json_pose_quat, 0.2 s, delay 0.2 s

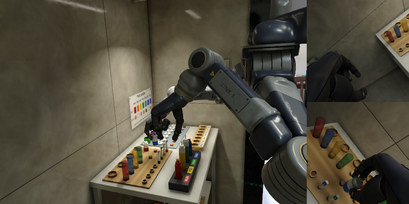R 538 -108 127, 0 0 -100, 93 37 0, 19, tips 15 30 124, 24 65 125, 5 64 125, -9 40 59, -21 41 53. L 342 278 303, 0 0 -100, -100 1 0, 14, tips 15 -27 124, 15 -67 126, 6 -44 74, -10 -40 66, -21 -39 60. Base. Camera 154 843 545, 36 -90 -23, -93 -36 -6
{"right": {"position": [0.538, -0.108, 0.127], "rotation": [0.001, 0.563, 0.827, -0.003], "gripper": 0.019, "thumb": [0.015, 0.030, 0.124], "index": [0.024, 0.065, 0.125], "middle": [0.005, 0.064, 0.125], "ring": [-0.009, 0.040, 0.059], "little": [-0.021, 0.041, 0.053]}, "left": {"position": [0.342, 0.278, 0.303], "rotation": [0.001, -0.703, 0.711, 0.000], "gripper": 0.014, "thumb": [0.015, -0.027, 0.124], "index": [0.015, -0.067, 0.126], "middle": [0.006, -0.044, 0.074], "ring": [-0.010, -0.040, 0.066], "little": [-0.021, -0.039, 0.060]}, "base": [0.000, 0.000, 0.000]}

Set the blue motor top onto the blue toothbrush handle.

{"right": {"position": [0.508, -0.115, 0.148], "rotation": [0.000, 0.234, 0.972, -0.003], "gripper": 0.004, "thumb": [0.017, 0.056, 0.114], "index": [0.022, 0.052, 0.121], "middle": [0.005, 0.050, 0.119], "ring": [-0.010, 0.042, 0.057], "little": [-0.021, 0.042, 0.051]}, "left": {"thumb": [0.015, -0.026, 0.124]}}
